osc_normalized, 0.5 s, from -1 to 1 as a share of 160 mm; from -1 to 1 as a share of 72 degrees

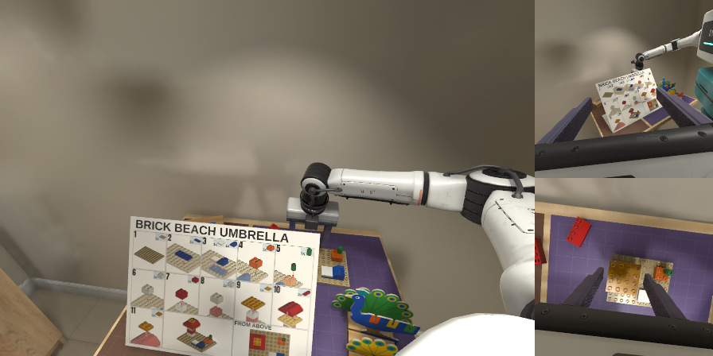R 470 -454 81, 14 -15 -98, -73 -68 0, 81. L 378 271 378, 27 -95 -16, -96 -28 4, 128. Base. Head -37 32. Camera 142 -54 620, 68 -51 -53, -60 -80 0

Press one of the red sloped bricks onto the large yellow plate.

[0.200, 0.030, 0.176, -0.024, -0.032, 0.245, -0.26, 0.000, 0.000, 0.000, 0.000, 0.000, 0.000, -1.00, 0.000, 0.000, 0.000, 0.000, 0.000]
